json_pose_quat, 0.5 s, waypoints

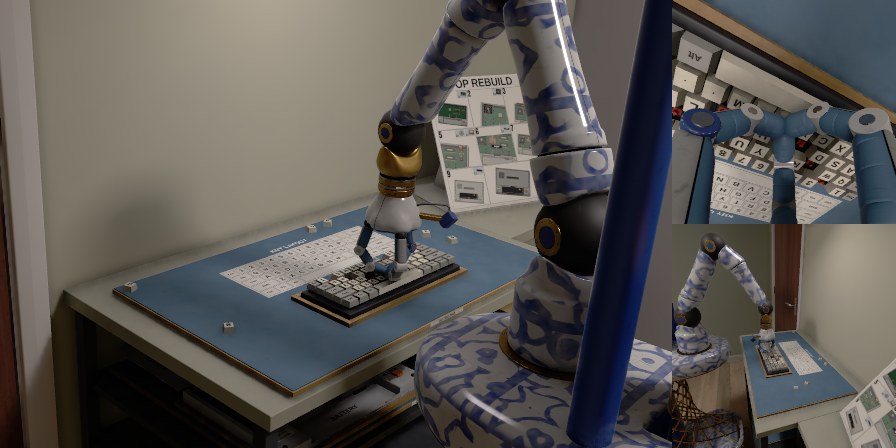R 418 -86 42, 1 0 -100, 3 100 0, 0, tips 0 -7 132, 8 4 132, -8 4 132. Base. Camera -382 976 635, 61 -71 -36, -74 -67 6
{"arm": {"position": [0.418, -0.086, 0.042], "rotation": [0.005, 0.014, 1.000, -0.001], "gripper": 0.000, "thumb": [0.000, -0.007, 0.132], "index": [0.008, 0.004, 0.132], "middle": [-0.008, 0.004, 0.132]}, "base": [0.000, 0.000, 0.000]}

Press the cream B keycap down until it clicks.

{"arm": {"position": [0.419, -0.091, 0.053], "rotation": [0.002, 0.007, 1.000, 0.000], "gripper": 0.040, "thumb": [0.000, -0.032, 0.132], "index": [0.026, 0.015, 0.131], "middle": [-0.027, 0.015, 0.131]}}
